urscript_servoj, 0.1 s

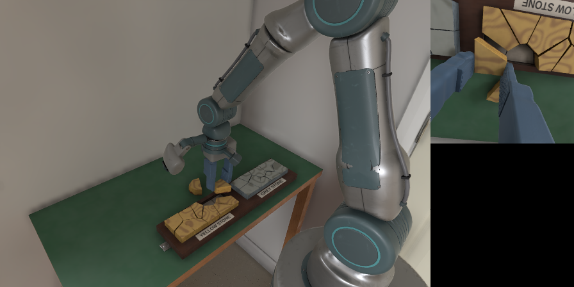R joints 11 16 129 0 35 12, 425 -78 69, 1 0 -100, 41 91 0, 39. Torso joints 74. Base. Camera 98 477 643, 42 -72 -55, -84 -53 5
servoj([0.1967, 0.2751, 2.2438, 0.0033, 0.6152, 0.2180])
rq_move(145)
set_torso([0.074])
set_base([0.000, 0.000, 0.0000])

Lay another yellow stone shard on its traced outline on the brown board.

servoj([0.1903, 0.2820, 2.2444, 0.0079, 0.6143, 0.2323])
rq_move(167)
set_base([0.000, 0.000, 0.0003])
